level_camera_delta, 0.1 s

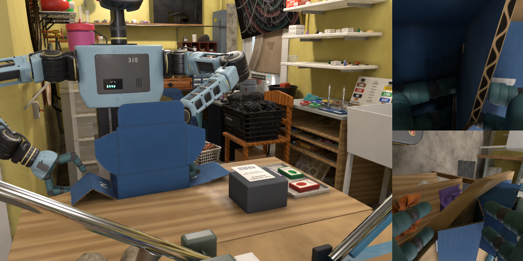R -367 391 958, 76 60 25, 53 -80 29, 62, tips 19 -39 122, 19 39 122, -19 39 122, -19 -39 122. L -55 419 992, 2 100 0, 92 -2 38, 0, tips 18 7 105, 19 -5 105, -19 -5 105, -19 7 105. Base. Camera 1290, 0 24 97, 100 1 0

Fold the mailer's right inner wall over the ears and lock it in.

R513496505500500500500t500500501i500500500m500500499r500501501 L500510503500500500500t500488491i500517484m500518484r500481483 B500500500
